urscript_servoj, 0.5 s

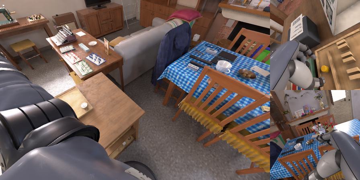R joints -10 46 64 126 82 -75 51, 406 -450 529, 61 63 -48, 78 -59 22, 96, tips 15 -12 123, 21 106 124, 4 106 125, -13 107 122, -28 104 102. L joints -32 95 -71 80 -54 30 -40, -87 658 64, 0 -7 -100, 100 -1 0, 32, tips 15 -14 124, 15 -79 125, 7 -43 74, -10 -40 66, -21 -39 60. Torso joints 862. Base. Head 35 51. Camera 111 45 748, 52 36 -77, 57 -82 0
servoj([-0.1772, 0.7992, 1.1135, 2.1952, 1.4367, -1.3016, 0.8982]) # right
rq_move(0) # right
set_thumb([0.015, -0.012, 0.123]) # right
set_index([0.021, 0.106, 0.124]) # right
set_middle([0.004, 0.106, 0.125]) # right
set_ring([-0.013, 0.107, 0.122]) # right
set_little([-0.028, 0.104, 0.102]) # right
servoj([-0.5638, 1.6610, -1.2326, 1.3937, -0.9373, 0.5257, -0.6958]) # left
rq_move(170) # left
set_thumb([0.015, -0.014, 0.124]) # left
set_index([0.015, -0.079, 0.125]) # left
set_middle([0.007, -0.043, 0.074]) # left
set_ring([-0.010, -0.040, 0.066]) # left
set_little([-0.021, -0.039, 0.060]) # left
set_torso([0.862])
set_base([0.000, 0.000, 0.0000])
set_head([0.6048, 0.8866])

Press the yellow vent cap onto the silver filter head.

servoj([-0.1774, 0.7994, 1.1128, 2.1965, 1.4348, -1.3010, 0.8998]) # right
servoj([-0.5623, 1.6374, -1.2260, 1.3658, -0.9426, 0.5343, -0.7006]) # left
rq_move(169) # left
set_thumb([0.016, -0.014, 0.124]) # left
set_base([0.000, 0.000, -0.0005])
